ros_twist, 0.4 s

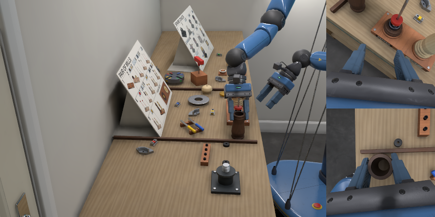R 579 256 908, 13 51 -85, 97 -24 0, 44. L 417 146 897, 70 7 -71, 10 -100 0, 60. Base. Camera 1161 1468 1614, -21 -87 -45, -97 25 -4

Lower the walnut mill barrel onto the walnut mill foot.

right_twist: {linear: {x: -0.001, y: -0.006, z: 0.057}, angular: {x: 0.00, y: 0.00, z: 0.00}}
right_gripper: {position: 0.035}
left_twist: {linear: {x: 0.000, y: 0.000, z: 0.000}, angular: {x: 0.00, y: 0.00, z: 0.00}}
left_gripper: {position: 0.060}
cmd_vel: {linear: {x: 0.000, y: 0.000}, angular: {z: 0.000}}
